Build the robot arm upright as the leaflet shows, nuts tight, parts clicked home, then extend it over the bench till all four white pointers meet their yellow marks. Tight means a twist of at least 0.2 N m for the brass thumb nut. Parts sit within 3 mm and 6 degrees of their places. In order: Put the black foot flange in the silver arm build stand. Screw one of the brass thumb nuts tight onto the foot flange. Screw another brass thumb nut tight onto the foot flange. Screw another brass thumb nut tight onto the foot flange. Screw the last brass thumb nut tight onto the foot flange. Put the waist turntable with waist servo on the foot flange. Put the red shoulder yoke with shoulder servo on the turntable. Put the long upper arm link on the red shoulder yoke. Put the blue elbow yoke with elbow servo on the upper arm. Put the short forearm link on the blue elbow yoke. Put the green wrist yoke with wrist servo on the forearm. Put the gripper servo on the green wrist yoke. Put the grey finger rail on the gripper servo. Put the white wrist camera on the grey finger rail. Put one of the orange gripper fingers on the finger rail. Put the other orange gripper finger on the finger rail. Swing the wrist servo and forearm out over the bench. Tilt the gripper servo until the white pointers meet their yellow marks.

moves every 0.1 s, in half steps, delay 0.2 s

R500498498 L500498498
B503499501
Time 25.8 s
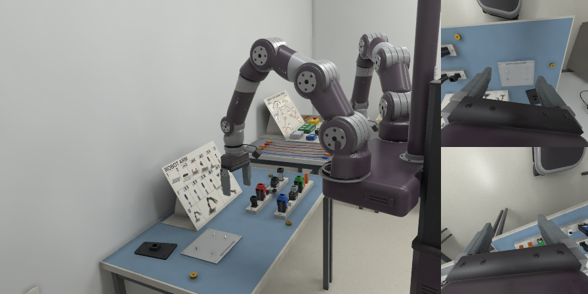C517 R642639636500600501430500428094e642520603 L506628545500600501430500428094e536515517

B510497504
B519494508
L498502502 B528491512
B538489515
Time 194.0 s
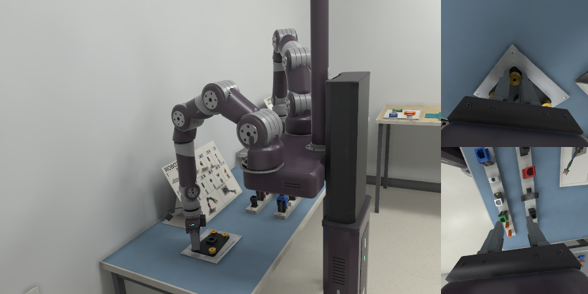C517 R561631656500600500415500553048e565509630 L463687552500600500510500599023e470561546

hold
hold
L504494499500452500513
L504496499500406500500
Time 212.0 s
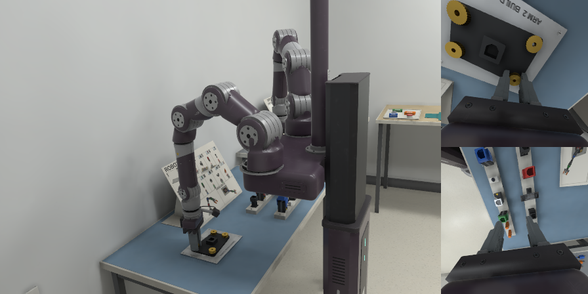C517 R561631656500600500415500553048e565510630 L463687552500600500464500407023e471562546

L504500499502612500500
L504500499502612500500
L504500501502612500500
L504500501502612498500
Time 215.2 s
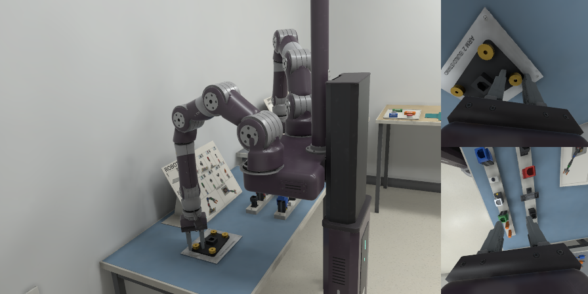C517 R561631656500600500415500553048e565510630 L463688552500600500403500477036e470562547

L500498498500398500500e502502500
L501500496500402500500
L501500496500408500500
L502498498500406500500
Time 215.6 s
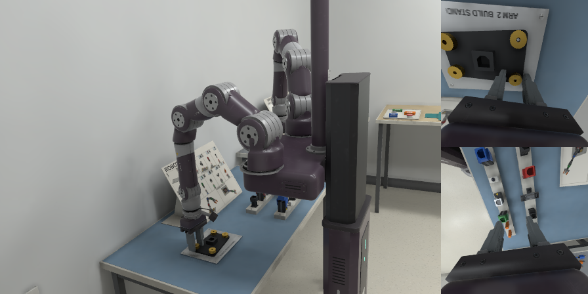C517 R561631656500600500415500553048e565510629 L463688553500600500448500415036e470562547

L500498498500402500500
L500498500500396500500
L500500498500396500500
L502500498500396502500
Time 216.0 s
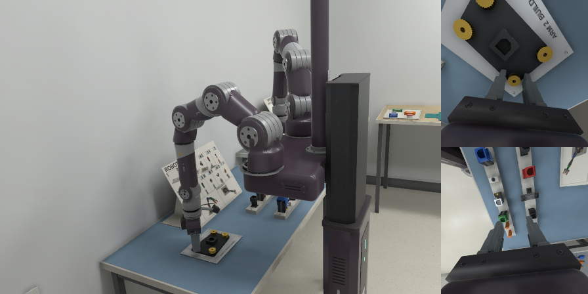C517 R561631656500600500415500553048e566510629 L463688552500600500518500402036e470562546

L500498498500394502500
L500498498500396500500
L502498498500394500500
L502500498500396500500
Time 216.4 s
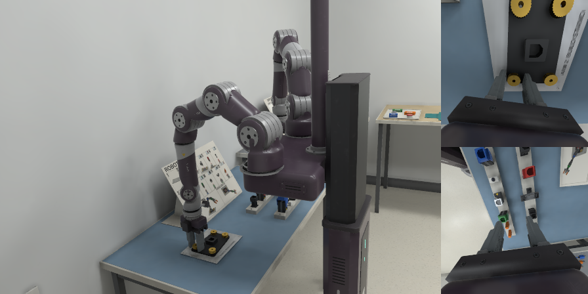C517 R561631656500600500415500553048e566510629 L463688552500600500582501443036e471562546

L500498500500396500500
L502498498500424500500
L502498498498464500500
hold
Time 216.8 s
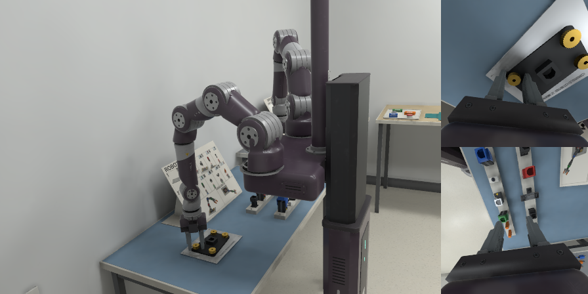C517 R561631656500600500415500553048e566510629 L463688552500600501598500518036e470562546

hold
L500500498502508500471
L500500498502544500500
L504498499502584500500
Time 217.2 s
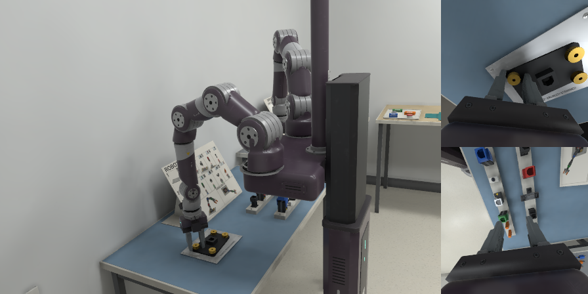C517 R561631656500600500415500553048e566510629 L463688552500600500594500533036e470562547

L504498499500604500500
L504498499500608500500
L504498499502610500500
L504498499502608498500
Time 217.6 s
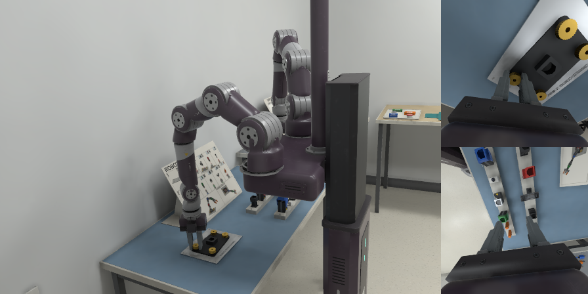C517 R561631656500600500415500553048e566510629 L463688552500600500599500484023e470562547

L504498499502606498500
L504498499500606498500
L504498499500610498500
L504498499500608498500
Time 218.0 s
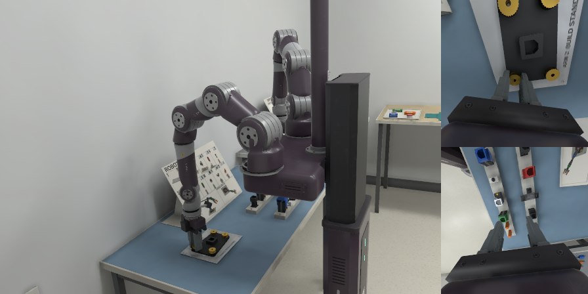C517 R561631656500600500415500553048e566510629 L463688552499600500558501418023e470562546

L504498499500602498500
L504498499500600498500
L506498499500602498500
L506498499500606498500
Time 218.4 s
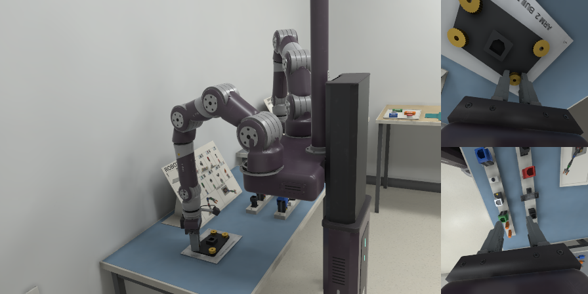C517 R561631656500600500415500553048e566510629 L463688552499600500483500401023e469562547

L504498499500610500500
L504498499502610500500
L504498501502610500500
L504498499500608500500
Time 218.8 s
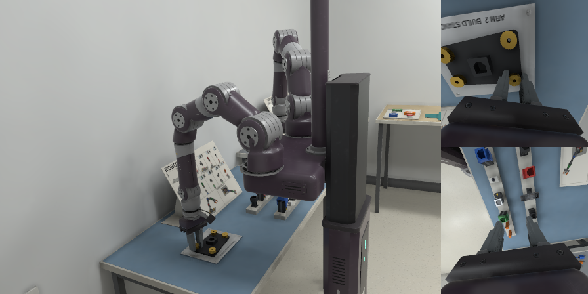C517 R561631656500600500415500553048e566510629 L463688552500600500420500440026e470562546

L504498499500610500500
L504498499502608498500
L504498497502610498500
L504500497502608500500
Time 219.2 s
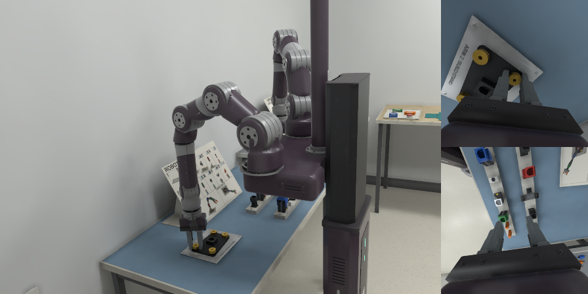C517 R561631656500600500415500553048e566510629 L463688552499600500401499514026e471562546

L504500497500608500500
L504498497500604500500
L502498498500572500500
hold
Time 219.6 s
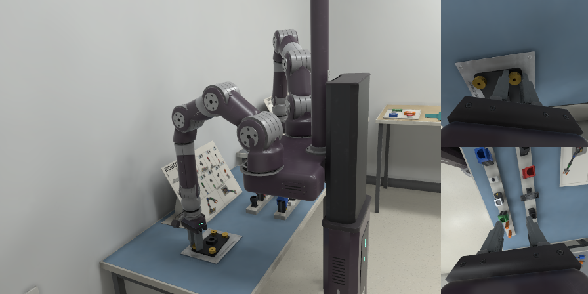C517 R562631656500600500415500553048e566510629 L463688552500600500442500581026e470562546

L500498498500504500500
hold
hold
L500498498502514500500
L500498498502524500500
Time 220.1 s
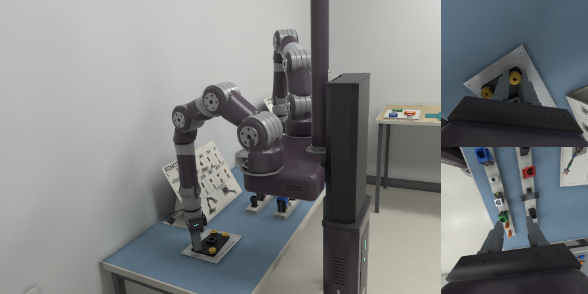C517 R562631656500600500415500553048e566510629 L463688552500600500470500596024e470562547

L502498498500518500500
hold
L502498498500502500500
hold
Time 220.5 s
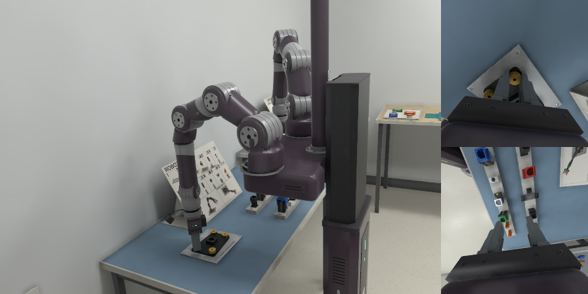C517 R561631656500600500415500553048e566510629 L463688552500600500481500598024e470562546

L502498498500502500525
hold
hold
hold
hold
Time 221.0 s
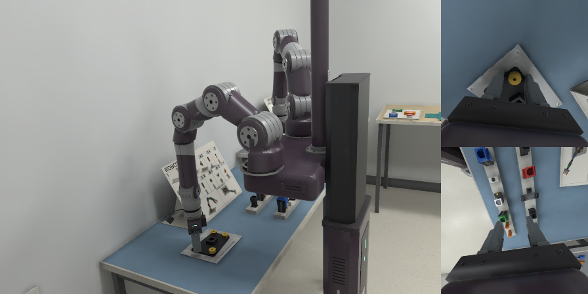C517 R561631656500600500415500553048e566510629 L463688552500600500482500598048e470562546

hold
R502494498 L500496498
R502484498e500486500 L500486500e500488500
R500472498e498472502 L502472498e500474500
R500460498e498462500 L502460498e500462500
R502448498e501454494 L502450498e500450500
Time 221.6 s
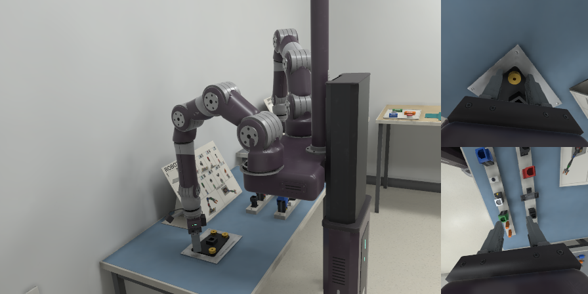C517 R562630656500600500415500553048e566509629 L463686552500600500483500598048e470560546

R502444498e500450492 L502446498e500446500
R502450498e500454498 L502452498e498454500
R501454496e500456500 L500454498e498456500
R500456498e498458502 L500456498e498458500
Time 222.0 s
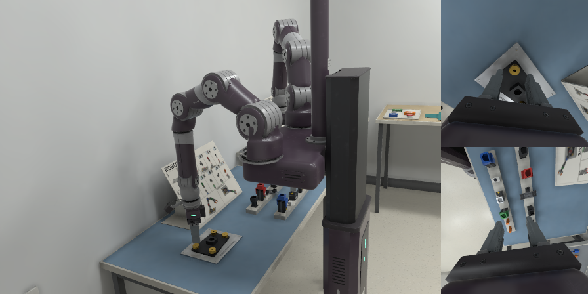C517 R562620656500600500415500553048e566499628 L463676552500600500482500598048e470551546

R500456498e498456502 L500454498e500456500
R502454498e500456502 L502456498e500456500
R501454496e500456500 L502454500e500456502
R501456496e500458502 L502456498e500458502
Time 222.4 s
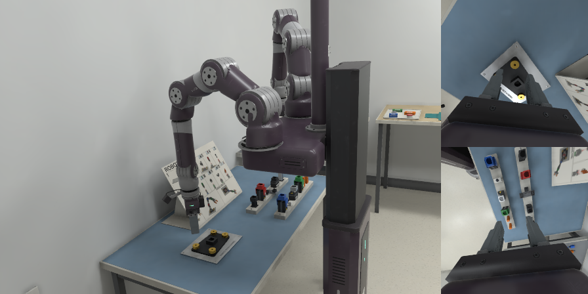C517 R561610656500600500415500553048e566490628 L463667552500600500483500598048e470541546

R502460498e499460504 L500460498e500460500
R502466498e500464508 L500468498e498468500
R502478498e500478508 L502480498e500480500
hold
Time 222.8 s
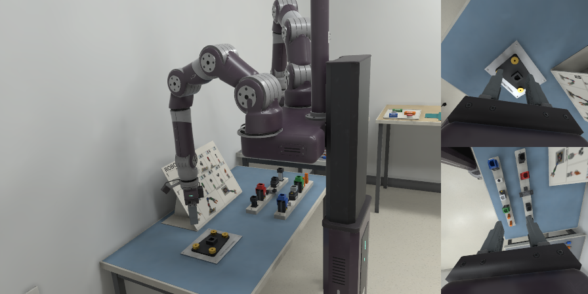C517 R561602656500600500415500553048e566480628 L463659552500600500483500598048e470532546

hold
hold
hold
hold
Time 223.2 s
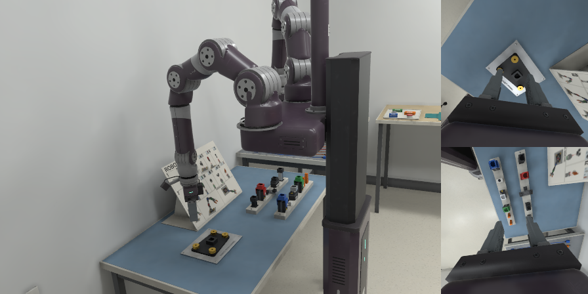C517 R562599656500600500415500553048e566478629 L463656552500600500482500598048e470530546

R503508495500486500512 L500492488500488500500
R504520491500468500500 L499486474500472500500
R509538486500442500500 L499474453500448500500
R513554483502420500500 L498464435500426500500
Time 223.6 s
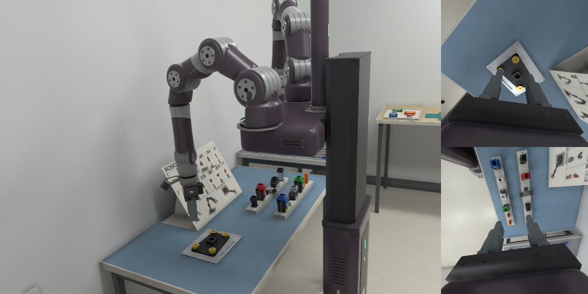C517 R562600656500600500411500546059e566478630 L463655551500600500477500597048e470529546

R515566481502406502500 L497454423500412500500
R514570479500400502500 L497448421498408500500
R514572479500396500500 L497444419498402498500
R513570483502396502500 L499444423498404498500
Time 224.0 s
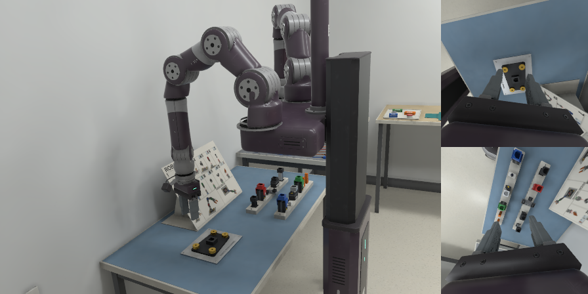C517 R564613653500600500401500488060e566486637 L462646537500600501429499570048e470522534

R513572481502396502500 L498440425498404500500
R515572481500396500500 L498436425498402500500
R515568483502398500500e509572472 L498436427500404498500
R513568483502398500500 L497434429500404498500
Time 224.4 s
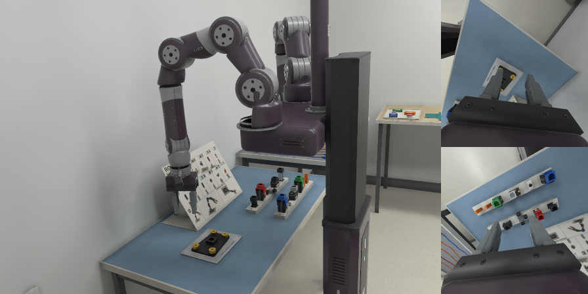C517 R567630649500600500438500422060e568501642 L461634521499600501400499506048e470510520

R511570486502398500500e512574475 L495434430498402498500
R512570488502398500500 L495434432498404498500
R512572488502398500500 L495434432498404498500
R512568488502402500500 L497438433500408498500
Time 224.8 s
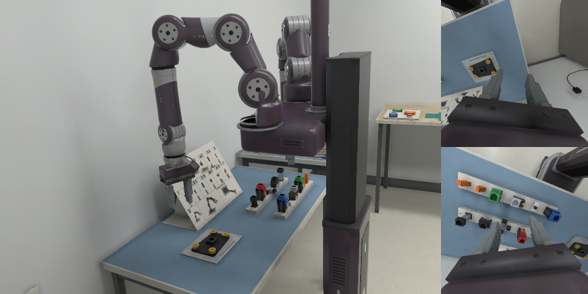C517 R569645646500600500509500400060e570517638 L460620506499600501421500439048e469496507

R508550490502426500500 L498454447500428498500
R505530495502454500500 L497472462500452498500
R504522499502466500500e501524494 L496478470498464498500
R504522499500470500500 L497480472498468498500
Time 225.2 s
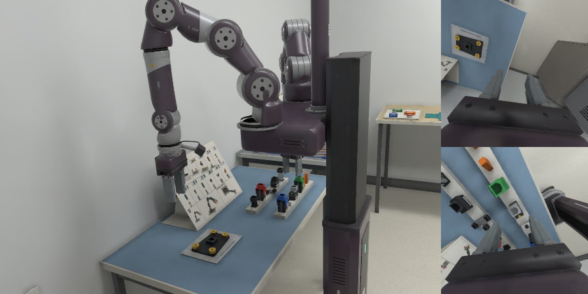C517 R571658643500600500566500425060e571531635 L460609494499600501468500405048e468483495

R504522499500470500500 L497478472498468500500
R504522497502470500500e501520581 L497478466500460500500e512490489
R502524498502476500500 L496476446502442500500
R502524498506484499500 L496476436502432500500
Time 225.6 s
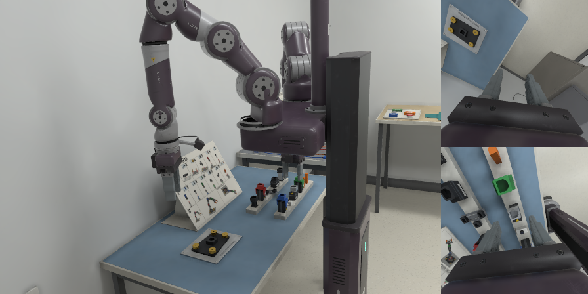C517 R572663643500600499581499442060e572537635 L460605488500600499493499400048e469480491

R501510496504492499500e499510569 L497484444500446500500e517492474
R502502498 L501494461498466500500e517500482
L501498485500484500500
R515498501501498494500
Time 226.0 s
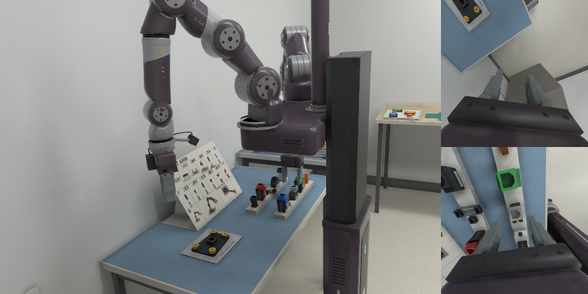C517 R570667642497600499587502450060e572541638 L459601477500600501531501405048e474477483

hold
hold
hold
hold
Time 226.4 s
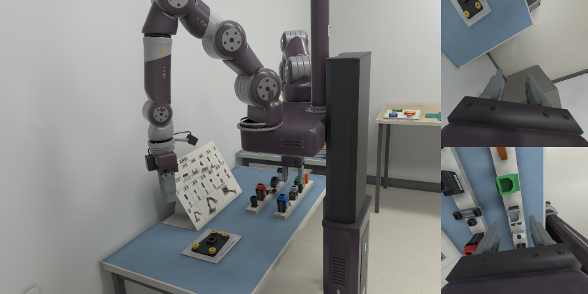C517 R572668643500600500587500451060e572541645 L459601476500600501538501408048e476477482

hold
hold
L502498502
hold
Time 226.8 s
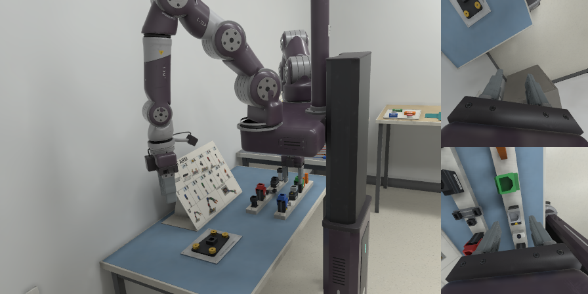C517 R572668643500600500587500451060e572541645 L459601476500600501538501407048e475477482

L500500500
L500500500
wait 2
R502506502
R503514504
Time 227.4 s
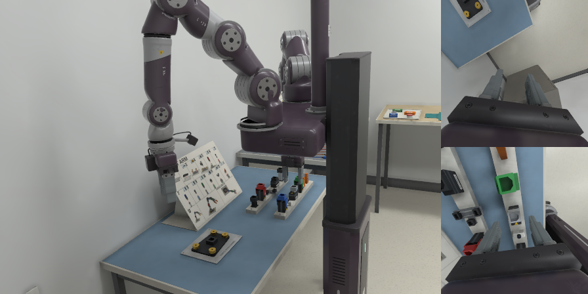C517 R572668643500600500587500451060e572541645 L459601476500600501538501407048e475477482

R505528505
R505542505
R505542503
R503528504
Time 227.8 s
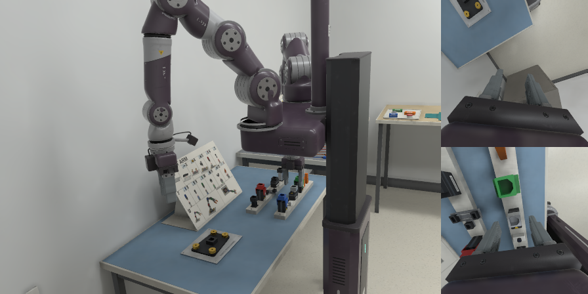C517 R573672644500600500587500451060e573544645 L459601476500600501538501407048e475477482

R500514500
hold
hold
hold
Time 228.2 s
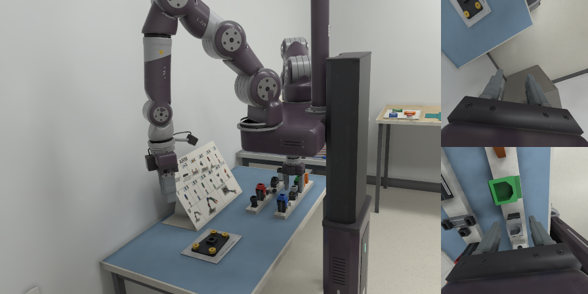C517 R573678644500600500587500451060e573551645 L459601476500600501538501407048e475477482

R502500500
hold
hold
R500498500500500500460
R500498500500500500460
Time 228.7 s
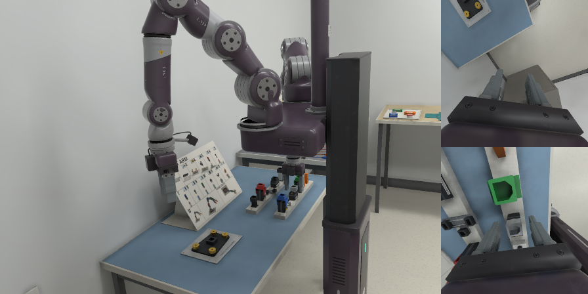C517 R573678644500600500587500451060e573551645 L459601476500600501538501407048e475477482

R500498500500500500460
R500500500500500500490
R502500500500500500490
R502500498500500500490
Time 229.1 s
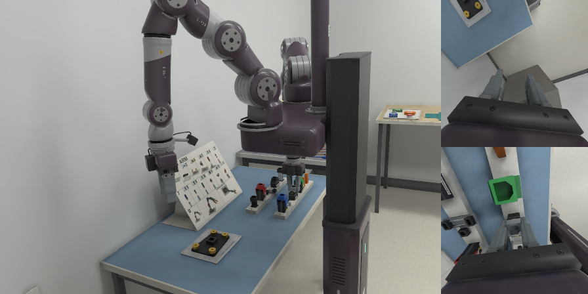C517 R573678644500600500587500451028e573551645 L459601476500600501538501407048e475477482

hold
hold
hold
hold
R500488500
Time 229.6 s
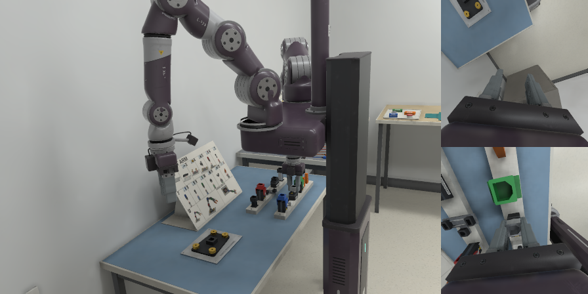C517 R573678644500600500587500451027e573551645 L459601476500600501538501407048e475477482

R500474500
R500454500
R497438494
R482424483
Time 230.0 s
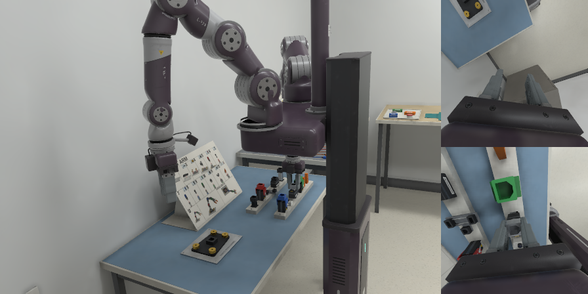C517 R573674644500600500587500451027e573549645 L459601476500600501538501407048e475477482

R468416470
R452424454
R440440440
R430458432
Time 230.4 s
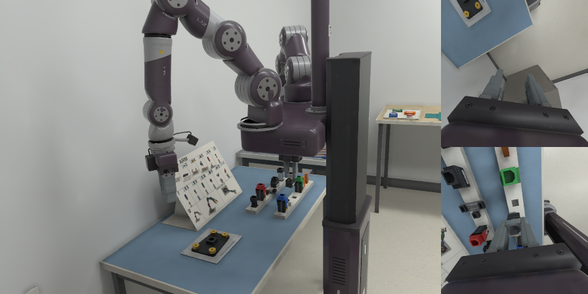C517 R568658640501600501587500451027e569533644 L459601476500600500538501407048e475477482

R425472429
R425484427
R425492427500500502500
R425498427
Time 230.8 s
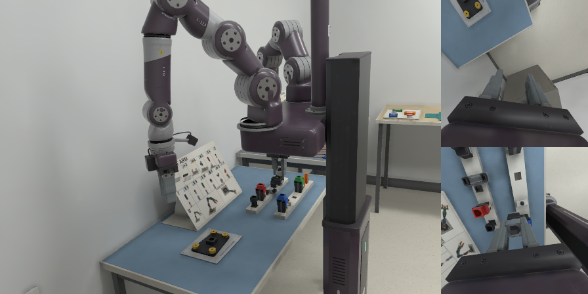C517 R552650626501600501587499451028e550524637 L459601476500600500538501407048e475477482

R422502425
R425506427
R423510427
R424512431
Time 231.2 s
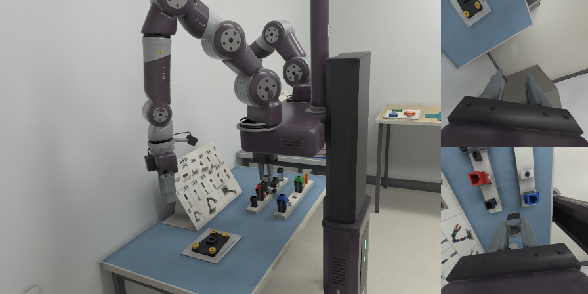C517 R535650610501600502587500450027e528524619 L459601476500600500538501407048e475477482

R423514429
R423516429
R423518429
R423518429
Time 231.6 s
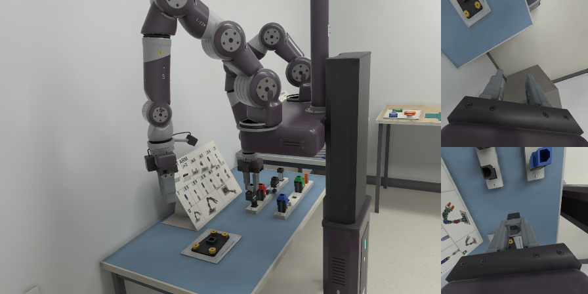C517 R519653595501600501587500451028e515526597 L458601476500600501538501407048e475477482

R424518431
R424520431e462524440
R424520433e439524438
R441516448e447518449
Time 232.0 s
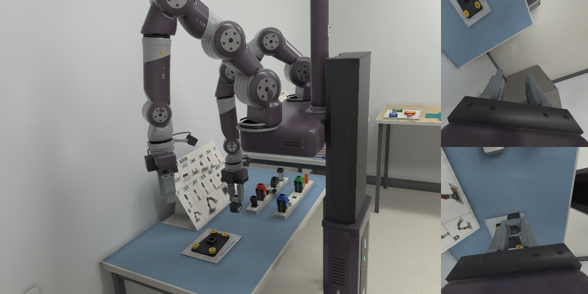C517 R502657579500600500587500450028e510530581 L459601476500600501538501407048e475477482

R458510463e465514464
R466508470e470510471
R468508472e468510474
R470508473e473510475
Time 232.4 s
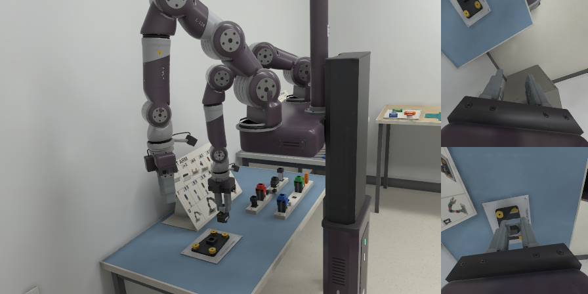C517 R490661569500600500587500451028e499534571 L458601476500600501538501407048e475477483

R473506475e484510479
R477506478e495510483 Le500502500
R477504478e499510484 Le496500499
R477504478e501512484 Le493500497
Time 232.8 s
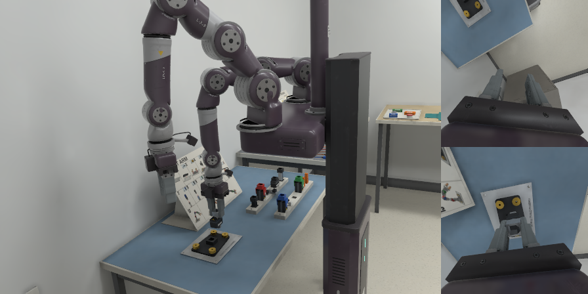C517 R484663563500600500587500450028e494536566 L458601476500600501538501407048e476477483

R477506478
R478506480
R478504480
R484502483
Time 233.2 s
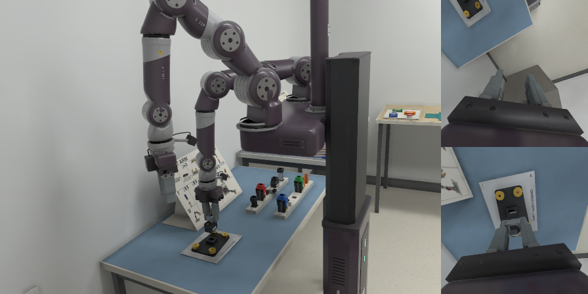C517 R480664559500600500587500451028e495539563 L458601476500600501538501407048e475477482

hold
hold
hold
hold
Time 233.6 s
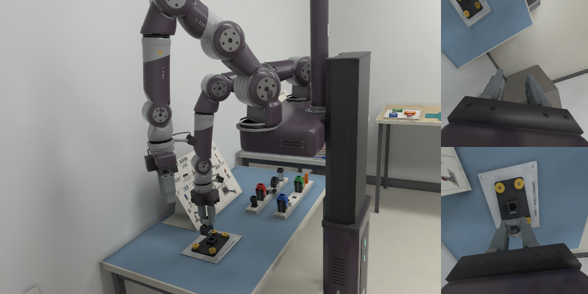C517 R476665555500600500587500451028e495541562 L458601476500600501538501407048e475477482

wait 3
R503502506
R506506511
R509510515
R509514517
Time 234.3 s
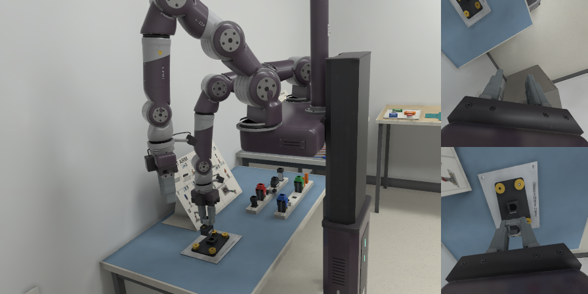C517 R476665556500600500587500451028e495541562 L458601476500600501538501407048e475477482

R506516511
R503516506
R503518504
R502520502
